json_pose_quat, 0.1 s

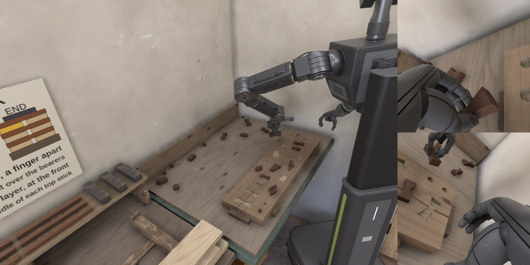R 269 -9 155, 4 2 -100, 86 50 4, 50, tips 13 8 104, 20 70 105, 5 71 106, -9 34 56, -18 33 50. L 383 242 99, 2 1 -100, -99 15 -2, 10, tips 14 -28 105, 20 -50 106, 5 -51 105, -8 -35 47, -18 -35 43. Base. Camera -843 743 837, 88 -3 -47, -10 -99 -11
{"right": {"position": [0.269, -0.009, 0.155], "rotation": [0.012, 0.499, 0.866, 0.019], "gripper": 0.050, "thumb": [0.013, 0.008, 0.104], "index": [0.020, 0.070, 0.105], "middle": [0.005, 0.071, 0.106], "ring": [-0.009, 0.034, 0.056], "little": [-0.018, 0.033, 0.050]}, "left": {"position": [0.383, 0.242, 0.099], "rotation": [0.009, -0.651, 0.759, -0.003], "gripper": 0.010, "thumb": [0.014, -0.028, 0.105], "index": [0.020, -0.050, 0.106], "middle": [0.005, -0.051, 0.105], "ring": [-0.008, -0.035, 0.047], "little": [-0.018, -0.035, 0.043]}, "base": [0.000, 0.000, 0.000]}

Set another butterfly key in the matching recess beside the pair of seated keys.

{"right": {"position": [0.269, -0.009, 0.154], "rotation": [0.013, 0.499, 0.866, 0.019], "thumb": [0.013, 0.008, 0.105], "index": [0.020, 0.071, 0.105]}, "left": {"position": [0.368, 0.202, 0.099], "rotation": [0.009, -0.571, 0.821, -0.010], "gripper": 0.000, "thumb": [0.016, -0.044, 0.099], "index": [0.019, -0.041, 0.103], "middle": [0.005, -0.044, 0.103], "ring": [-0.008, -0.034, 0.048], "little": [-0.018, -0.035, 0.042]}}
